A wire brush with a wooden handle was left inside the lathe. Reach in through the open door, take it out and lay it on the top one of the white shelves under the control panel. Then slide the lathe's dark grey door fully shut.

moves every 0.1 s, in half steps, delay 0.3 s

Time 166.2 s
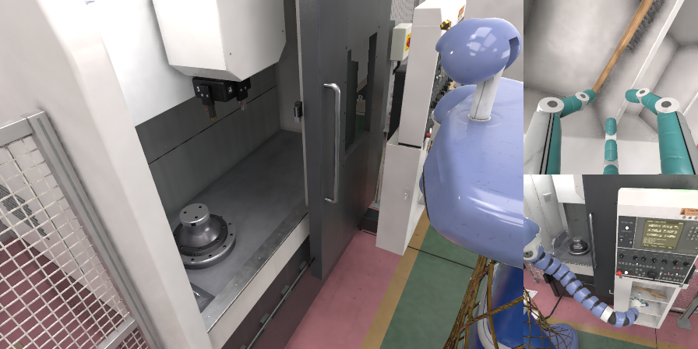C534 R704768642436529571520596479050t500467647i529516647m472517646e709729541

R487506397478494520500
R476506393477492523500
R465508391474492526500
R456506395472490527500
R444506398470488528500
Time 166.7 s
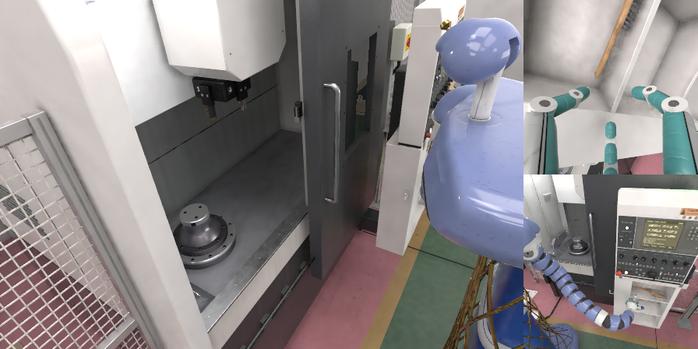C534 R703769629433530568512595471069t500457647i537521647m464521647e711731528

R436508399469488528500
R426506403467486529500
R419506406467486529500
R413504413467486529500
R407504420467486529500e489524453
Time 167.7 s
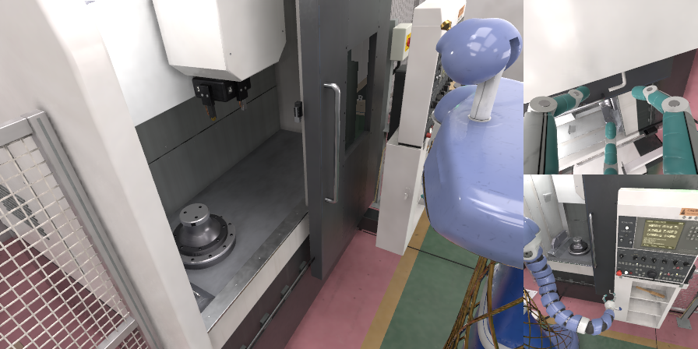C534 R673772584412525541485567427070t500457647i537521647m463521646e713738494

R382488457465484526500
R379486466465484526500
R374480479466484523500
R372474495470484521500
R374470514471486519500
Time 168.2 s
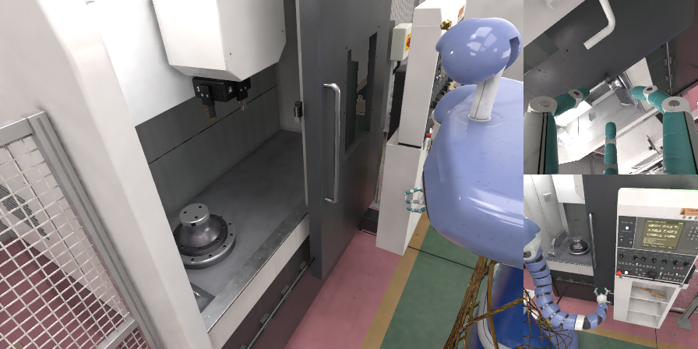C534 R648771570405516527482542411070t500457647i537521647m463521646e706745488

R378468530476486515500
R381464542479486511500
R381462546482486508500e450512586
R381460548485488506500
R387462546487490505500
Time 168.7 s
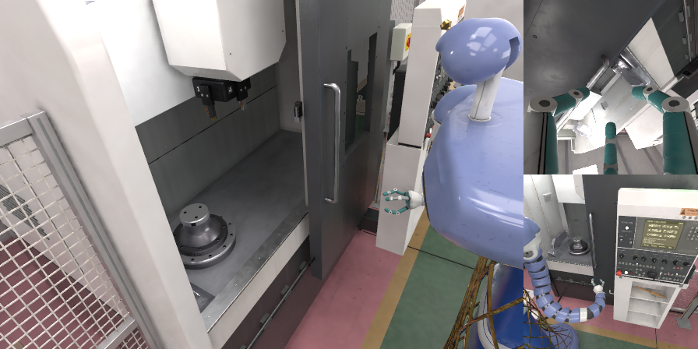C534 R621765569401505512489517402070t500457647i537521647m463521646e697749496

R395466538491492504500
R404474530493492503500
R413478521494494502500
R426482516496496500500
R443484509497498499500
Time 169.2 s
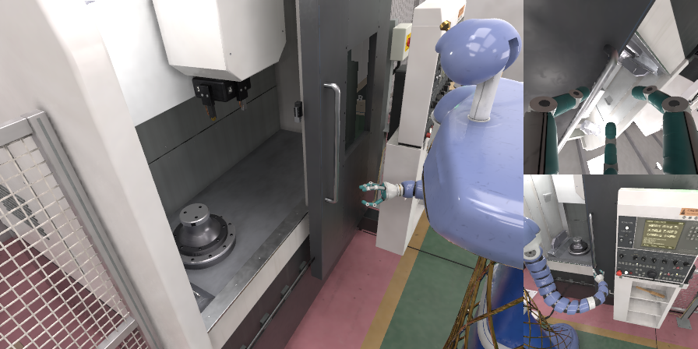C534 R595757579400501502498504400070t500457647i537521647m463521646e686750514

R461488506
R481494501500500500500
hold
hold
R499498498
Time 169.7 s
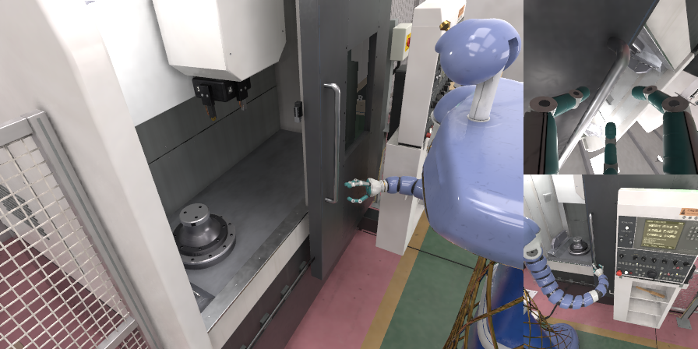C534 R580753582400501498502501400070t500457647i537521647m463521646e677750523

hold
hold
hold
R499500498
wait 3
R484496498500498500500
R464492498500496500500
R440488497500496500500
R426486494500496500500t500506500i495497500m505497500
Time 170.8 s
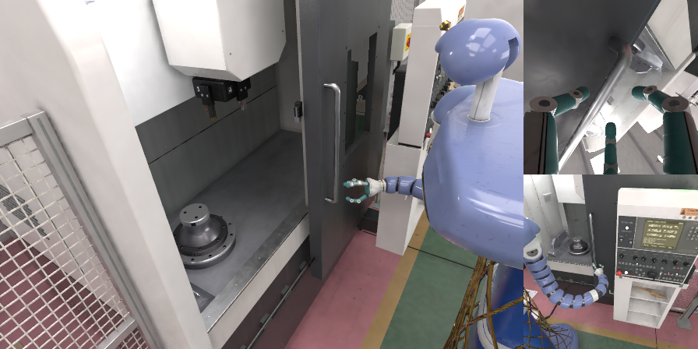C534 R579754582400500498502501400070t500457647i537521647m463521646e677750523

R421486492500494500500t500512500i489494500m510494500
R426486490500494500500t500512500m510494500
R438488483500494500500t500512500i489494500m510494500
R449490476500494500500t500505500i496498500m504498500
R460492473t500507498i491495497m508495497
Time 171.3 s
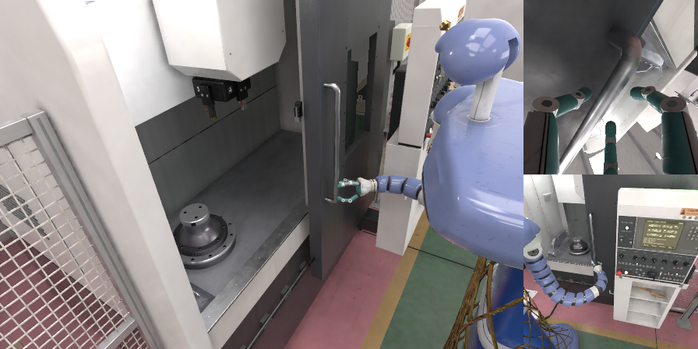C534 R568752582400500495505501400065t500460647i535520647m465520647e670750527

R468492476500496500500t500504500i496498500m504498500
R478494479i496498500
R483496481m501499501
R484498478t500508497i490494496m509495496
R483498475t500516494i482489491m518490491
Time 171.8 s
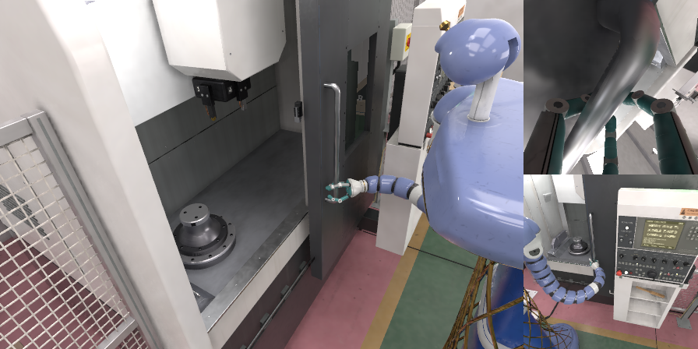C534 R555750577401500490510500401033t500476646i521512645m479512645e664750530

R476498464498498501500t500501500i502501501m499501501
R466498451t500498502
R458498437501498502500t500497502
R448498429m496502502
R441498421t500509500
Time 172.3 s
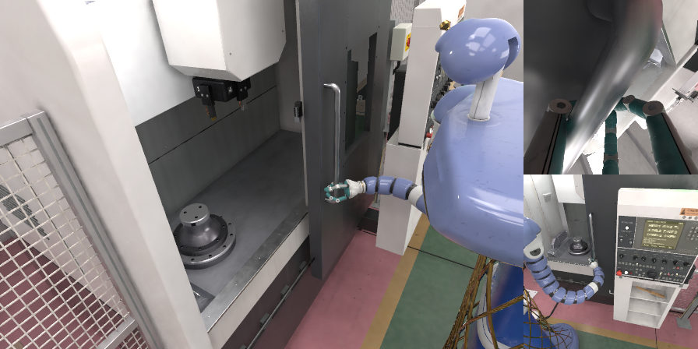C534 R553749575401500489511500401013t500479645i509505642m490506641e664750529

R437498414t500511499
R433498409499498503500t500513499
R432498407t500514498
R430498401499498503500t500512498
R428498396t500512497
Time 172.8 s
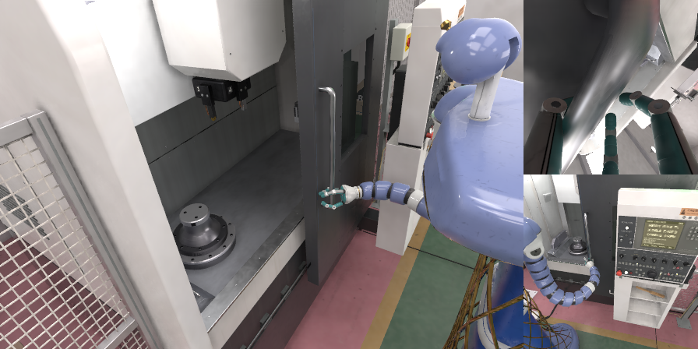C534 R547749565401500489511500401036t500468648i520511646m480511647e662751523

R423498389501498502500
R418498383t500510497
R415498375499498503500
R414498374e458514468
R413498372499498503500
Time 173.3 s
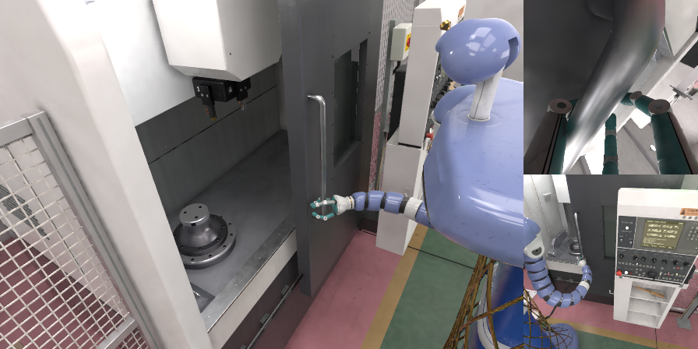C534 R532749545401499487513500401030t500477647i520512647m480511647e657753517

R414498374
R420498382t500507499
R425498390
R431500399t500505499
R439500406t500504499
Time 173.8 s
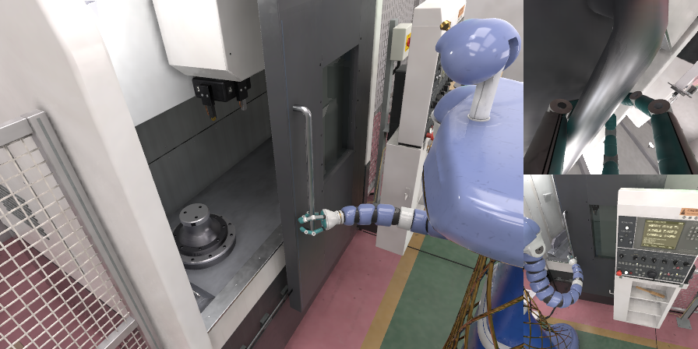C534 R518749523401497486514500401029t500479646i520512647m480511647e649755511

R443498411501502497500t500503499
R444498413t500502500
R444498413t500502500
R440498410499504498500t500502500e425480512
R435498404501504497500e415482505
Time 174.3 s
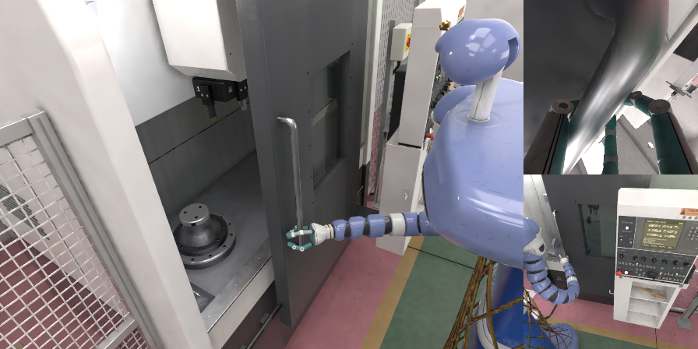C534 R502749501401497485515500401028t500480646i520512647m480511647e638753513

R430498397500504496500e407490491
R425498389500504496500t500507499e401504472
R419500380500504496500t500508498e395518453
R414500374502504495500t500509498e394528434
R413500372501504493500t500510498e391528422
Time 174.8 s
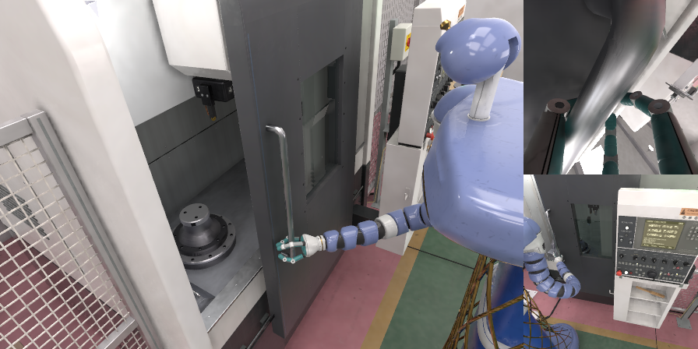C534 R491749485401499487513500401032t500474647i520512647m480511647e623750515

R413500372t500510498e391520422
R415500375501504493500t500510498e390510420
R419498380t500509498e396506418
R426498386500506494500e406506412
R433498394
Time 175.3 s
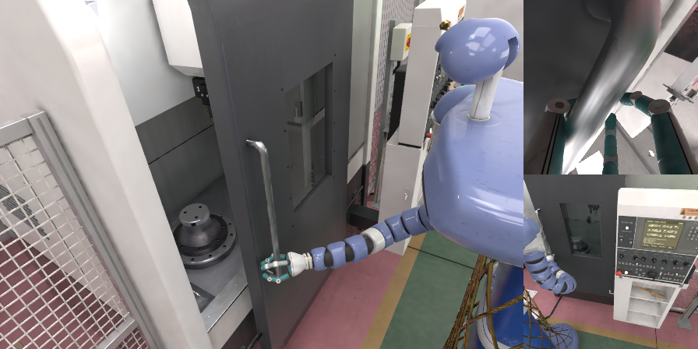C534 R477750465401502488512500401031t500475647i520512647m480511647e601754503

R437498403502504495500t500506499
R443498411502506495500
R450498417t500504500
R454498422500504496500
R459498428500504496500t500503500
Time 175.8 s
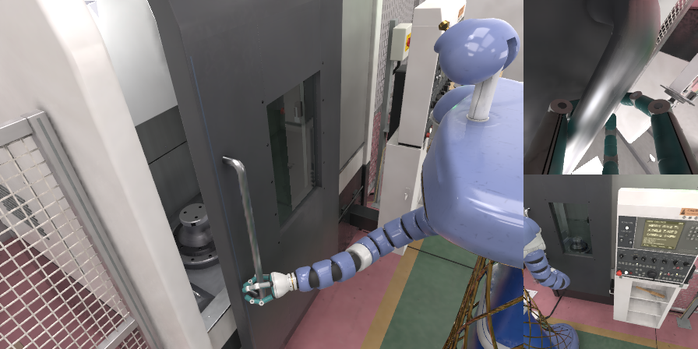C534 R460750442401505489511499401029t500479646i520512647m480511647e582756486

R464498435
R469498442t500503499
R475496450501504497500
R478496457501504497500
R483498466
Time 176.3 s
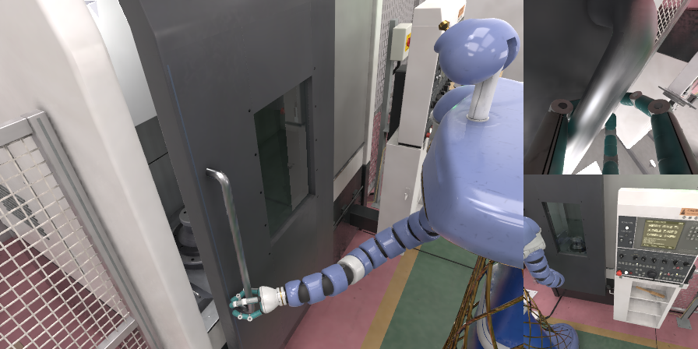C534 R450751428401508490510500400029t500478647i520512647m480511647e572755472

R488498472
R492498475
R493498479
R494498481501504497500t500503499
R495498483
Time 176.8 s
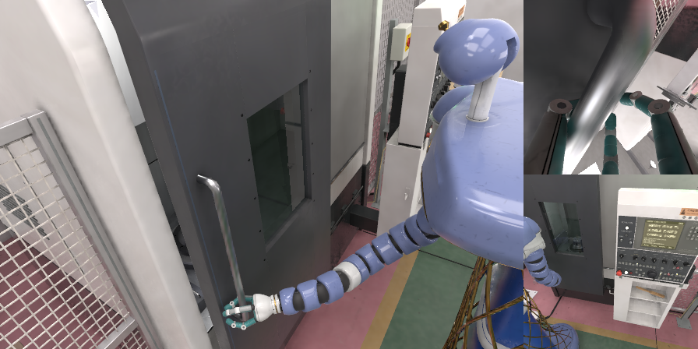C534 R445750420401509490510499400030t500477647i520512647m480511647e568755465

R495498483
Rt500503500
hold
hold
R500498489t500491499i511506500m489506500
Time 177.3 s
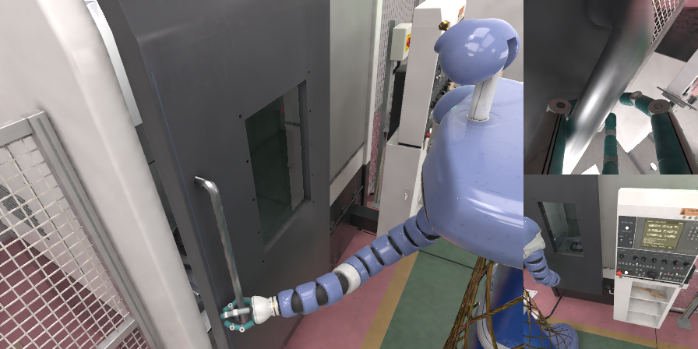C534 R444750418401510491509499400030t500477646i520512647m480511647e566755463

R504498494t500482499i517510500m483510500
R507498501t500479499
R510498509t500484499
R511500515t500494500
R511500515
R509502516t500499501
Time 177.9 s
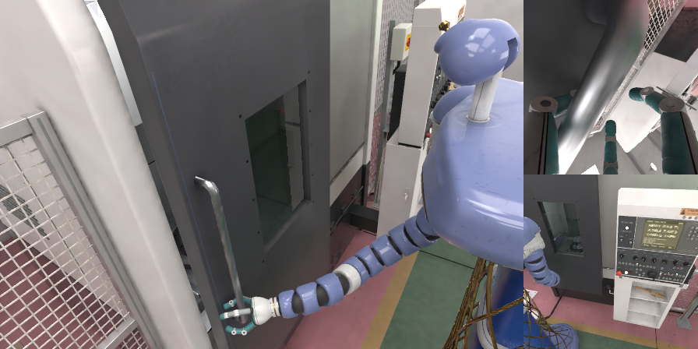C534 R445750418401510491509499400066t500457646i535520647m465520647e567754463

R511502515
R516502513
R525502507t500498501
R536500504
R550498501t500501500
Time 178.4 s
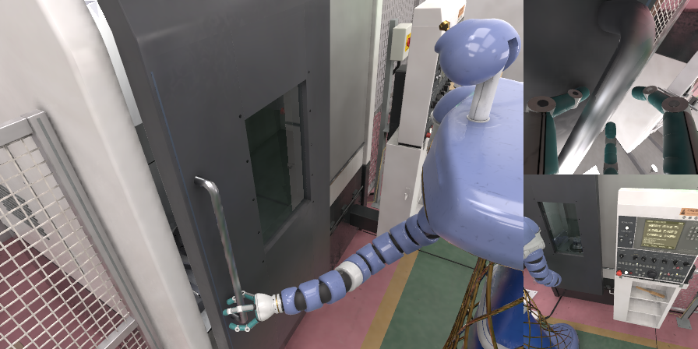C534 R447750421401510492508500400070t500457646i537521647m463521647e569755466

R565498501t500502500
R575500503503500501500
R585500505
R588498504
R581500503
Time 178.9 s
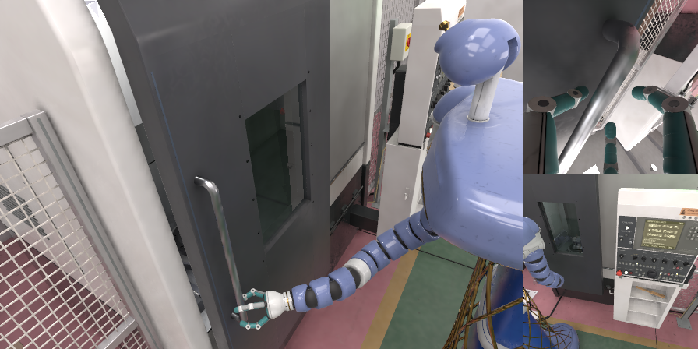C534 R456750422401510492508500400070t500456647i537521647m463521647e575756470

R572500502
R555500503
R541500500
R525500498500500500500
hold
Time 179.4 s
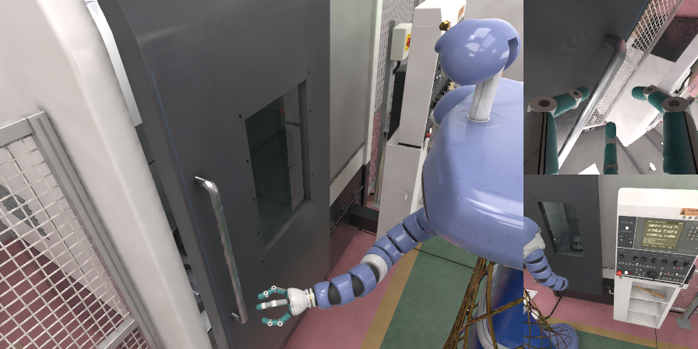C534 R474750424401510492508501400070t500457647i537521647m463521647e589757476

hold
hold
hold
hold
hold
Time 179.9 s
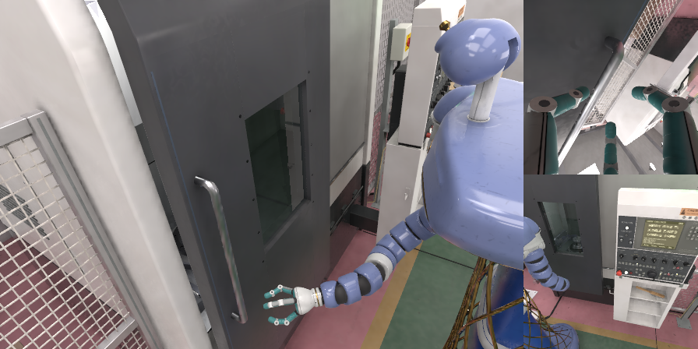C534 R480750424401510492508501400070t500457647i537521647m463521647e593758478

hold
hold
hold
hold
hold
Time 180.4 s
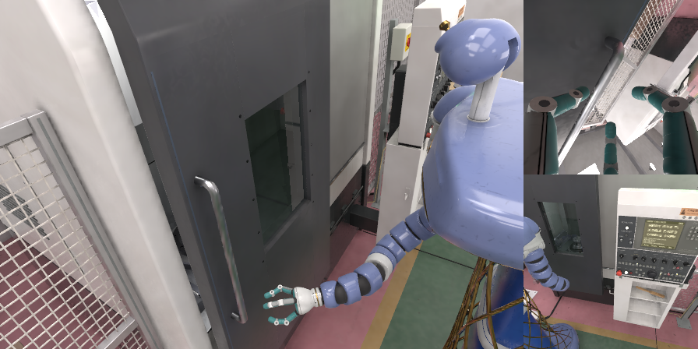C534 R480750424401510492508501400070t500457647i537521647m463521647e593758478

done
